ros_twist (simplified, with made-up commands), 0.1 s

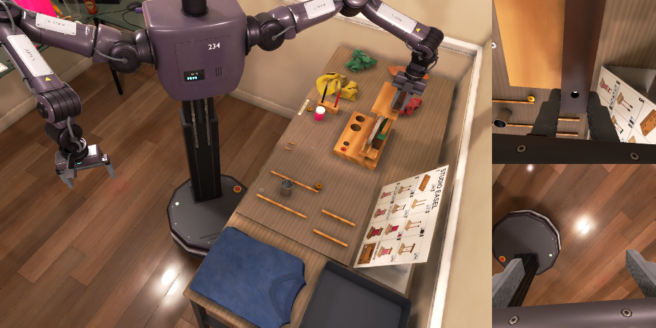R 321 -400 1159, 0 0 -100, 0 -100 0, 110. L 255 729 1122, 14 -15 -98, 73 68 0, 27. Base. Camera 999 -154 2000, -57 21 -80, 30 95 3

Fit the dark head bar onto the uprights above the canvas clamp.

right_twist: {linear: {x: 0.000, y: 0.000, z: 0.000}, angular: {x: 0.00, y: 0.00, z: 0.00}}
right_gripper: {position: 0.110}
left_twist: {linear: {x: -0.012, y: 0.001, z: -0.035}, angular: {x: 0.00, y: 0.00, z: 0.00}}
left_gripper: {position: 0.000}
cmd_vel: {linear: {x: 0.000, y: 0.000}, angular: {z: 0.00}}
